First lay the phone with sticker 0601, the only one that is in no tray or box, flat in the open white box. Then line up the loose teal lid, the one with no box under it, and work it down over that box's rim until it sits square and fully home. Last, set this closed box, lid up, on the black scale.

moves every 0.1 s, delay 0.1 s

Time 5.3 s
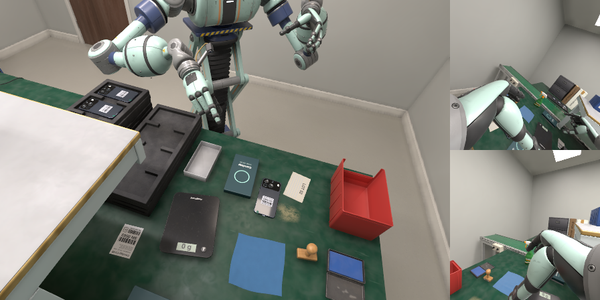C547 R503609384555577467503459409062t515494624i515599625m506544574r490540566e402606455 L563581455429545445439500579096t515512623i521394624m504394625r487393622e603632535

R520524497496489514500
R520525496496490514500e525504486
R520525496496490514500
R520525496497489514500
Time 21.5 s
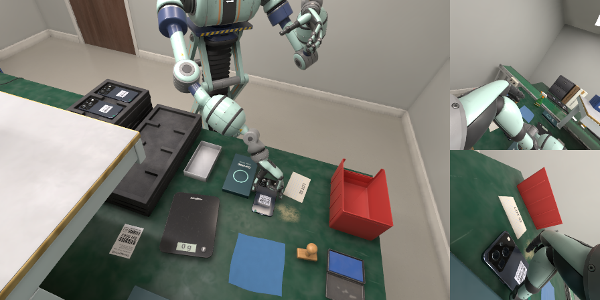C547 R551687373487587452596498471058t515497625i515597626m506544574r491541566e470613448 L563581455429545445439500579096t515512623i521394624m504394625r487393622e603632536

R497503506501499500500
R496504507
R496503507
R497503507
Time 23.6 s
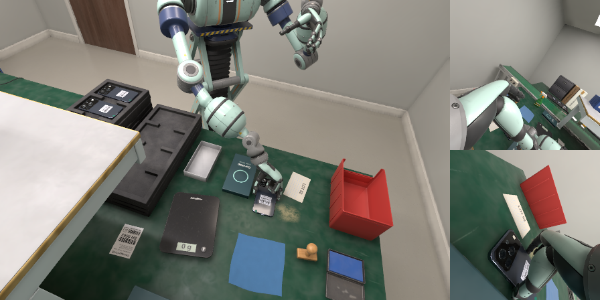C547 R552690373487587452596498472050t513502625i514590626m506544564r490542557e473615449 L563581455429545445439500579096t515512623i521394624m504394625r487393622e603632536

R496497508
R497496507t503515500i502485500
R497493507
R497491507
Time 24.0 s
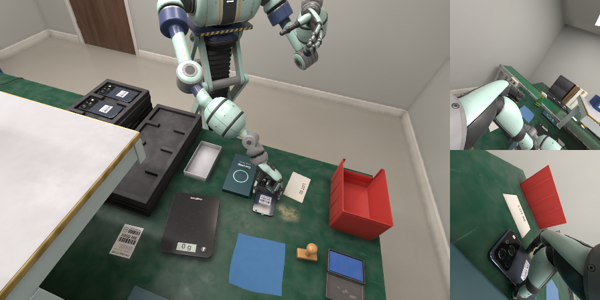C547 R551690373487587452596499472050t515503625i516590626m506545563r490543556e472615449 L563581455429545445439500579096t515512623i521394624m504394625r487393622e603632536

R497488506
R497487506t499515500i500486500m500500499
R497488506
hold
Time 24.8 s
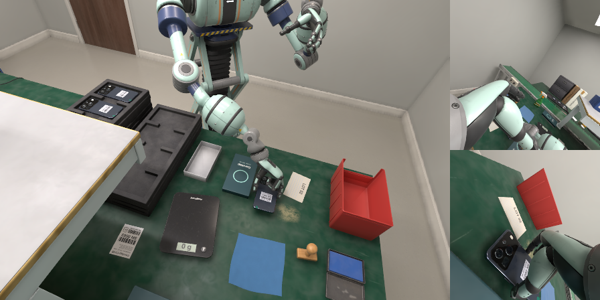C547 R551686373487587452596498472050t515503625i515590626m506545562r490543556e469613447 L563581455429545445439500579096t515512623i521394624m504394625r487393622e603632536

R498498506
hold
hold
hold
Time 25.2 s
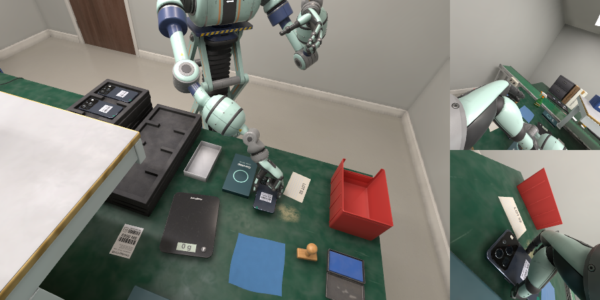C547 R551686373487587452596498472050t515503625i515590626m506545562r490543556e470613447 L563581455429545445439500579096t515512623i521394624m504394625r487393622e603632536

R496484507
R494471508501500500500
R488464510502501499500
R482462513504501498500e478483489
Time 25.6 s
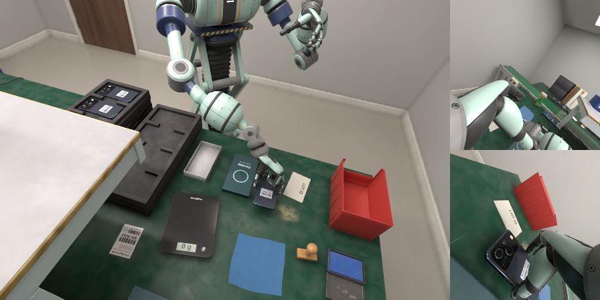C547 R549677375488588453596498471050t515503625i515590626m506545562r490543556e461610444 L563581455429544445439500579096t515512623i521394624m504394625r487393622e603632536

R473467517505501498500
R466475522507500498500
R460487527509500498500
R456494528510501497500
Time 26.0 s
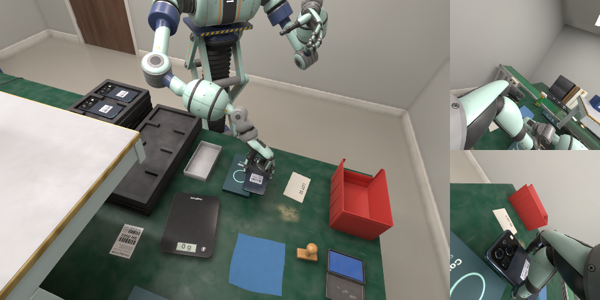C547 R535666383490592462596498471050t515503625i515590626m506545562r490543556e441604441 L563581455429544445439500579096t515512623i521394624m504394625r487393622e603632536

R455498529510501497500
R455498529510501497500e461494508
R454500529510501497500e462493510
R454500529509501497500e465492511
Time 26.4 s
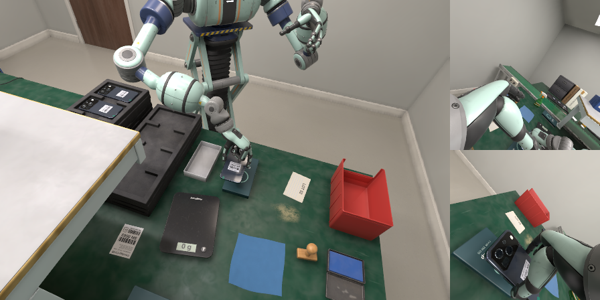C547 R516666395494597475595498469050t515503625i515590626m506545562r490543556e419601445 L563581455429544445439500579096t515512623i521394624m504394625r487393622e603632536

R455500529509500497500
R457500527509500497500
R460503525509501497500
R465506523508501497500
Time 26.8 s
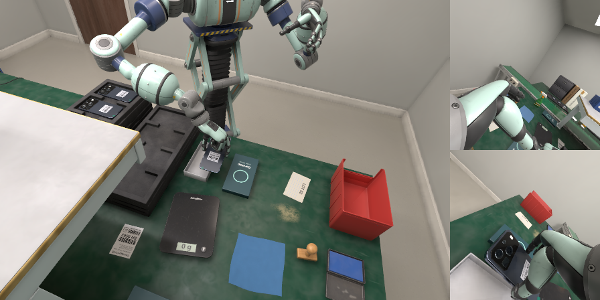C547 R497667406498599488595498468050t515503625i515590626m506545562r490543556e401597452 L563581455429545445439500579096t515512623i521394624m504394625r487393622e603632536

R474509518505500498500
R482509511503500499500
R491506507
hold
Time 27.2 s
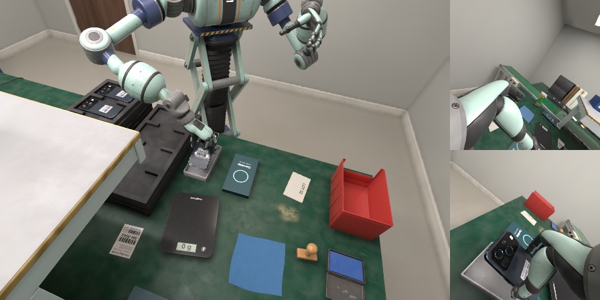C547 R489671411500600493595497468050t515503625i515590626m506545562r490543556e395595457 L563581455429545445439500579096t515512623i521394624m504394625r487393622e603632536

hold
hold
R501504499
R503510497500500501500
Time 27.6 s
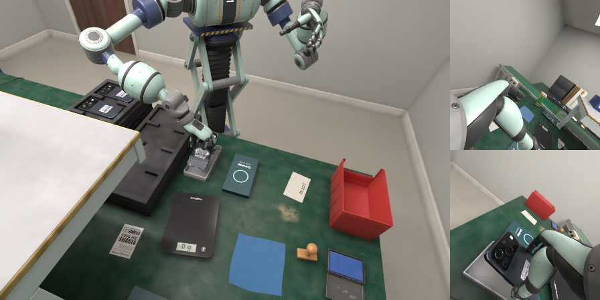C547 R489672410500600493595498468050t515503625i515590626m506545562r490543556e395596457 L563581455429545445439500579096t515512623i521394624m504394625r487393622e603632536

R503513498
R501513500
R500512501500500500500
R500512502
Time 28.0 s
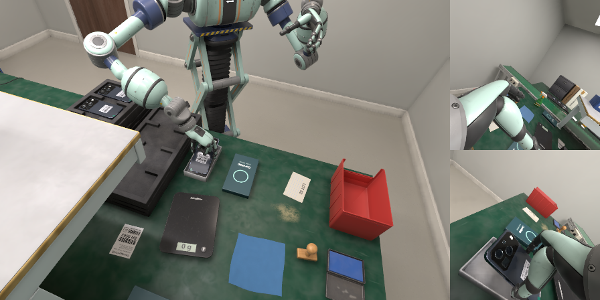C547 R490678409499600494595499468050t515503625i515590626m506545562r490543556e398599455 L563581455429545445439500579096t515512623i521394624m504394625r487393622e603632536

R500511503 L499499502
R499509502
R500504501
R500500502
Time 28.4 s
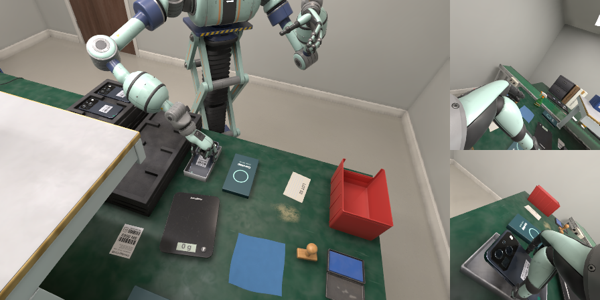C547 R490682409499600494595499468050t515503625i515590626m506545562r490543556e399601455 L563581455429545445439500579096t515512623i521394624m504394625r487393622e603632536

hold
hold
R499499502t500514500
Rt500511501i501490501m500500501
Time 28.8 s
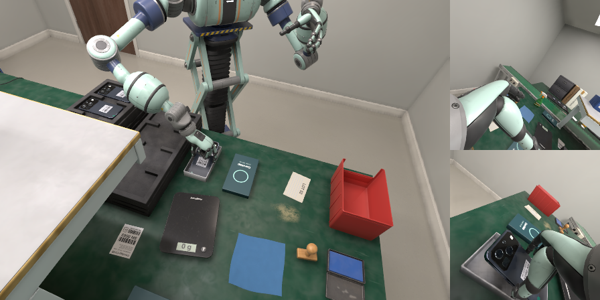C547 R490682409499600494595499468050t515503625i515590626m506545562r490543556e399601455 L563581455429545445439500579096t515512623i521394624m504394625r487393622e603632536

Rt500502501i500500501m500500504r500500502
Rt501493500i500510499m500499506r500499505
Rt501487499i500513498m500500506r500498508
Rt501487498i500512498m500500506r501498507
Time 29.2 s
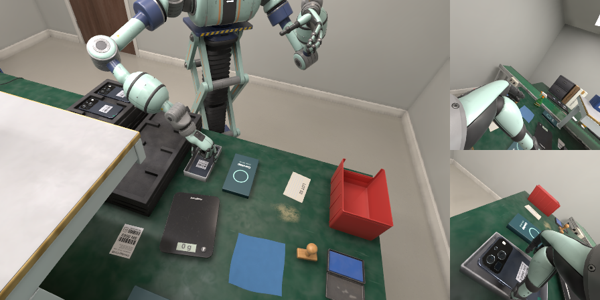C547 R490682409499600494595498468061t515496625i515600625m506544568r490541561e399601455 L563581455429545445439500579096t515512623i521394624m504394625r487393622e603632536

Rt500492498m500500506r500499505
hold
R500500502r500500501
hold
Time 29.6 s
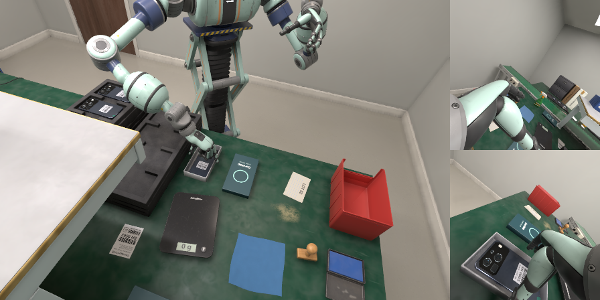C547 R490682409499600494595499468071t515488623i515604624m506544574r490540566e399601455 L563581455429545445439500579096t515512623i521394624m504394625r487393622e603632536

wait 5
R498502505
R496505508
R499508506
R503509501
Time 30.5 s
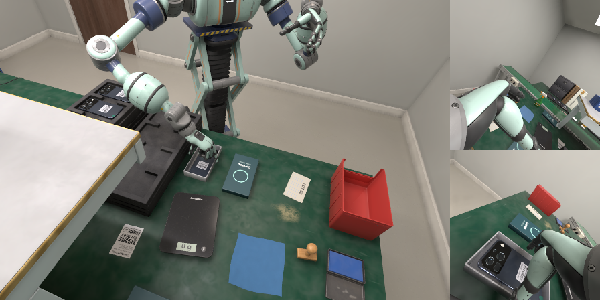C547 R489684411499600494595499468071t515488623i515604624m506544574r490540566e399602456 L563581455429545445439500579096t515512623i521394624m504394625r487393622e603632536

R508506498
R512501498
R510496498
R507492500t500503501
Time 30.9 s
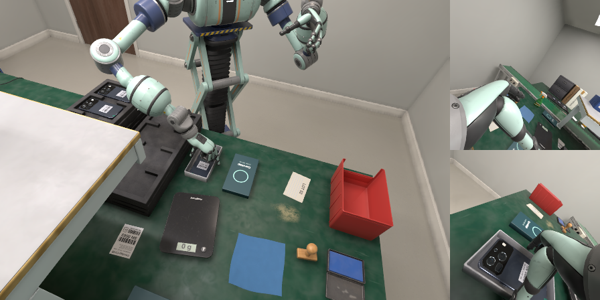C547 R493686409499600494595499468073t515486622i515604624m506544574r490540566e402604454 L563581455429545445439500579096t515512623i521394624m504394625r487393622e603632536

R504484500t500503501
R503479501e507493492
R501486501
R501495502t500500501
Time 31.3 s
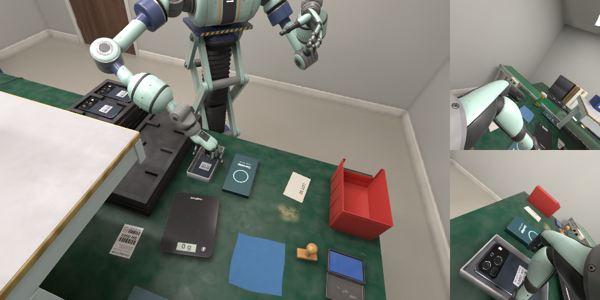C547 R495680409500600493595498468071t515488623i516604624m506544574r490540566e402601453 L563581455429545445439500579096t515512623i521394624m504394625r487393622e603632536

hold
Rt500499500
hold
R500496502t500502501i500498501
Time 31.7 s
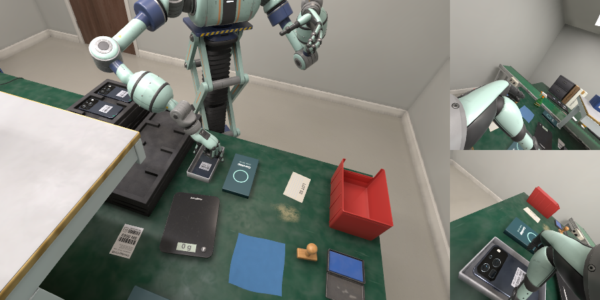C547 R495680409499600494595499468071t515488623i516604624m506544574r490540566e402601453 L563581455429545445439500579096t515512623i521394624m504394625r487393622e603632536

R502487501t500505501i500494501
R504478499498500500500t500509501i500491501
R508474498497500501500t500511501i500490500
R511475496496500502500t500511500i500491496
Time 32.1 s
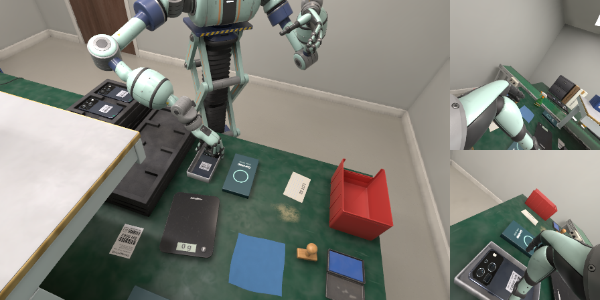C547 R497672408499600491595498468058t515496624i516594626m506544574r490540566e401598453 L563581455429545445439500579096t515512623i521394624m504394625r487393622e603632536

R516479495493500502500i500491491
R519484494491500503500t500503498
R519490494491499503500t500500497i500496492
R516495495492499503500t500504493i500497494
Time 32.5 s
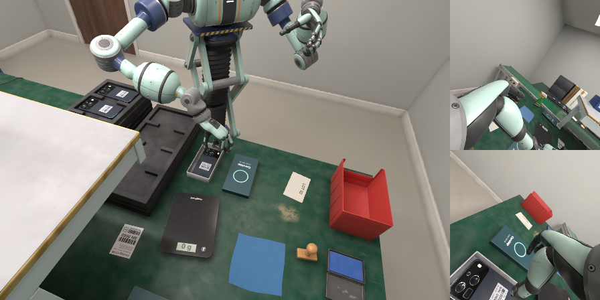C547 R504665404495598480595498469045t515504624i516584616m506544574r490540566e406599450 L563581455429545445439500579096t515512623i521394624m504394625r487393622e603632536

R511499497494500502500t500505492
R506500498496500501500t499504493i499499499
R502500500t499504493
Rt500503501i500497500m500500499
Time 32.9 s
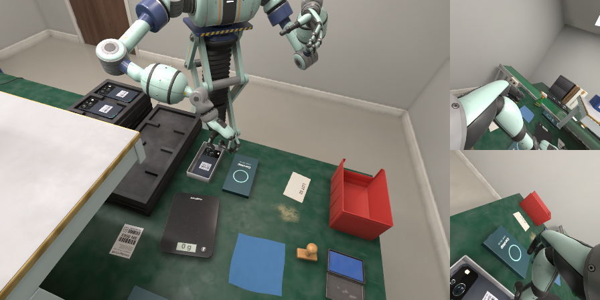C547 R508665403494596474595498469036t515511614i515580612m506544574r490540566e409600449 L563581455429545445439500579096t515512623i521394624m504394625r487393622e603632536

R500499502t500501498i501500500m500499500
Rt500501497i500501500
hold
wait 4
Ri504495503m500497502
